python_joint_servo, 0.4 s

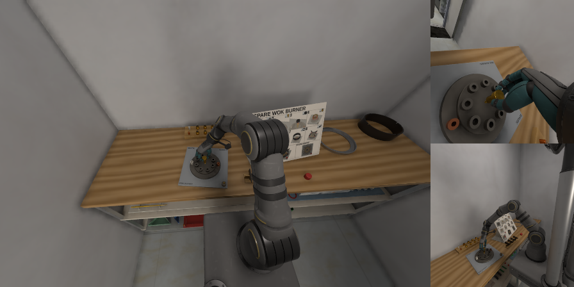R joints -8 33 3 97 41 61 -119, 441 178 82, 0 0 -100, -28 96 0, 17, tips 13 23 104, 20 53 105, 4 53 105. Torso joints 525. Base. Camera 17 153 694, 65 -5 -76, -7 -100 0
arm.servo_j([-0.136, 0.583, 0.060, 1.694, 0.713, 1.063, -2.086])
arm.gripper.move(0.017)
arm.move_thumb(0.013, 0.023, 0.104)
arm.move_index(0.020, 0.053, 0.105)
arm.move_middle(0.004, 0.053, 0.105)
torso.move(0.525)
base.move(0.000, 0.000, 0.000)

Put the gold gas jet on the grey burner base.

arm.servo_j([-0.114, 0.584, 0.069, 1.702, 0.734, 1.061, -2.122])
arm.gripper.move(0.002)
arm.move_thumb(0.015, 0.043, 0.097)
arm.move_index(0.018, 0.043, 0.101)
arm.move_middle(0.004, 0.043, 0.101)
